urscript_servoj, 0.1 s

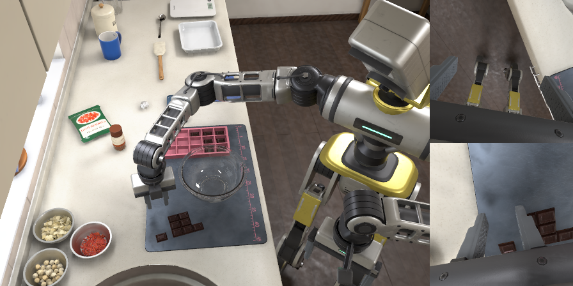R joints 66 67 -65 81 -99 92 -37, 460 -445 51, -1 0 -100, -76 65 1, 37. L joints 109 20 -91 83 -73 97 -116, 463 55 228, 0 0 -100, 0 -100 0, 110. Torso joints 399. Base. Camera 913 60 1011, -56 -38 -73, -56 83 0
servoj([1.1545, 1.1644, -1.1344, 1.4196, -1.7310, 1.6027, -0.6486]) # right
rq_move(169) # right
servoj([1.9028, 0.3444, -1.5952, 1.4508, -1.2704, 1.6941, -2.0195]) # left
rq_move(0) # left
set_torso([0.399])
set_base([0.000, 0.000, 0.0000])

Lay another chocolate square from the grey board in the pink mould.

servoj([1.2177, 0.9932, -1.1865, 1.2980, -1.7753, 1.5964, -0.6268]) # right
servoj([1.9040, 0.3441, -1.5942, 1.4497, -1.2686, 1.6958, -2.0197]) # left
set_base([0.000, 0.000, -0.0002])
